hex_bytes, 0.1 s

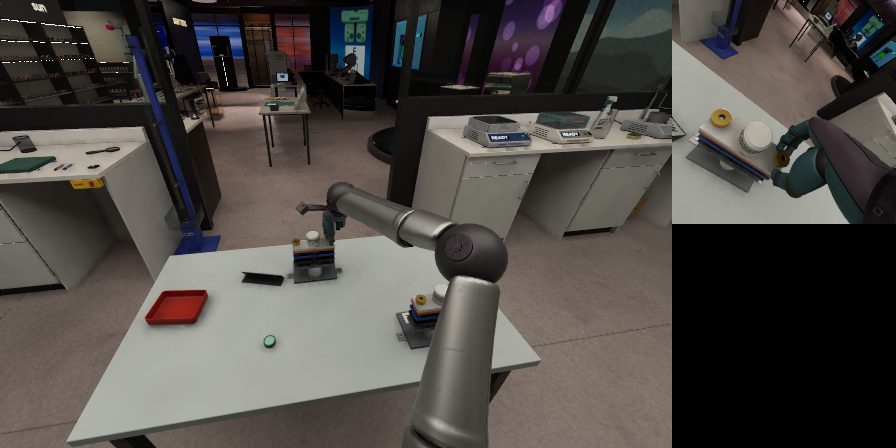R -19 520 714, 1 100 -1, -18 1 98, 26, tips 15 27 124, 24 68 126, 6 68 125, -9 40 60, -21 40 55. Base. Camera 672, 0 54 84, 100 0 0

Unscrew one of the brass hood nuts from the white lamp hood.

8047FE7FA8027FAA45B748008168068047E48028007F18097FA8008217FE7FA81F800800800
